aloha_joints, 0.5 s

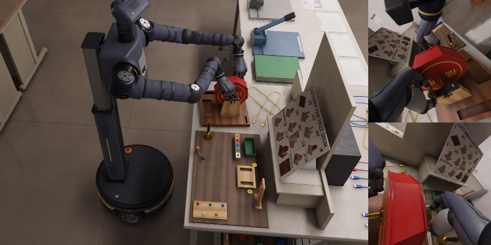R joints 73 -10 -91 65 39 -98 109, 568 99 177, 0 -1 -100, 83 -56 1, 10, tips 15 29 124, 15 63 125, 7 45 63, -10 42 56, -22 42 50. L joints 55 37 -44 62 88 -80 -66, 617 254 178, 0 0 -100, -22 97 0, 11, tips 15 -28 124, 15 -64 125, 6 -45 64, -10 -42 57, -22 -41 52. Torso joints 757. Base. Camera 425 -1412 1535, -4 69 -73, 100 8 2
[0.961, 0.639, -0.762, 1.091, 1.545, -1.396, -1.147, 0.12, 0.015, -0.028, 0.124, 0.015, -0.064, 0.125, 0.006, -0.045, 0.064, -0.010, -0.042, 0.057, -0.022, -0.041, 0.052, 1.274, -0.172, -1.580, 1.137, 0.673, -1.710, 1.896, 0.10, 0.015, 0.029, 0.124, 0.015, 0.063, 0.125, 0.007, 0.045, 0.063, -0.010, 0.042, 0.056, -0.022, 0.042, 0.050, 0.757, 0.000, 0.000, 0.000]

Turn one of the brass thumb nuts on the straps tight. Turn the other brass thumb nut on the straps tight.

[0.706, 0.689, -0.580, 1.512, 0.989, -1.184, -0.142, 0.16, 0.015, -0.025, 0.124, 0.015, -0.068, 0.125, 0.007, -0.044, 0.065, -0.010, -0.042, 0.058, -0.022, -0.042, 0.051, 1.338, 0.082, -1.664, 1.427, 0.729, -1.215, 1.313, 0.18, 0.015, 0.024, 0.124, 0.015, 0.068, 0.126, 0.007, 0.044, 0.063, -0.011, 0.042, 0.057, -0.022, 0.042, 0.050, 0.758, 0.000, 0.000, 0.000]
